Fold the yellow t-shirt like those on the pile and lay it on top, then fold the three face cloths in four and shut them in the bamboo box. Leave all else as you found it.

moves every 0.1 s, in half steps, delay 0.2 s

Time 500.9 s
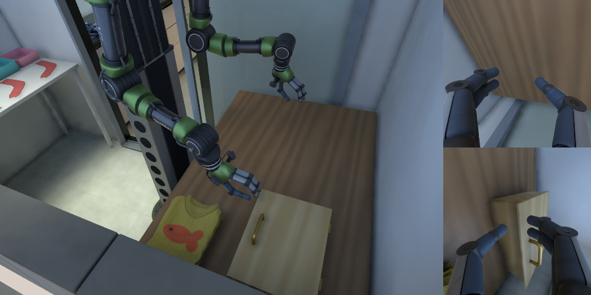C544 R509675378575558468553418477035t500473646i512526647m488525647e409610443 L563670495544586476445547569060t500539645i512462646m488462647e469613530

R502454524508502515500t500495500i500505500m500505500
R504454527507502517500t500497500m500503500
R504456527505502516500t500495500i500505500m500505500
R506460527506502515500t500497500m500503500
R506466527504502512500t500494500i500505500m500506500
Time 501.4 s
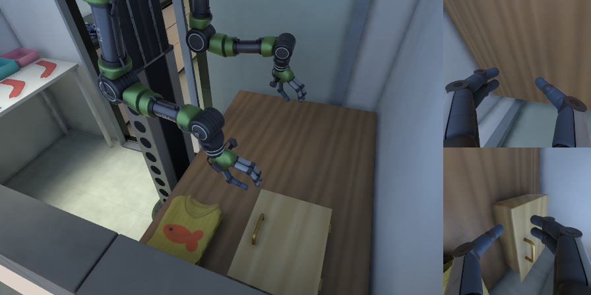C544 R509666383568567470561426473046t500468646i512531647m488531647e409611440 L563670495544586476445547569060t500539645i512462646m488462647e469613530

R505470529504502508500t500497500m500503500
R506474532504504506500t500494500i500506500m500506500
R507474534t500497500i500504500m500503500
R509476535503504503500t500494500i500506500m500506500
R511476535t500497500i500504500m500504500
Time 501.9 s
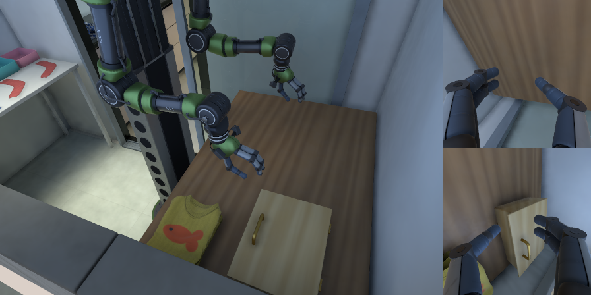C544 R510660388563572470565430470059t500461646i512538647m488538647e409611437 L563670495544586476445547569060t500539645i512462646m488462647e469613530

R513478538503502505500t500494500i500506500m500506500
R514478541t500496500i500504500
R515480543503504505500t500494500i500506500m500506500
R514480545
R516482546501504503500t500494500i500506500m500506500
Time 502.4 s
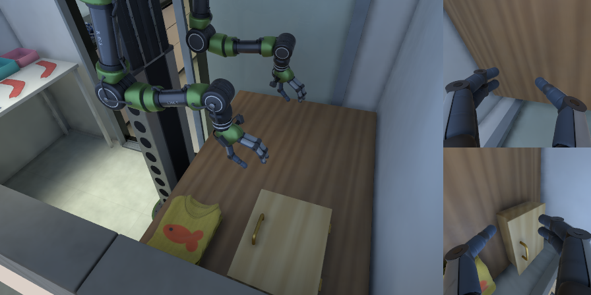C544 R512655396561574470566432467073t500454646i512545647m488544647e409611434 L563670495544586476445547569060t500539645i512462646m488462647e469613530

R516482547501502503500
R519484549503502503500t500495500i500505500m500505500
R519486549503502503500t500496500i500505500m500505500
R523488552503504503500t500495500i500505500m500505500
R521490549
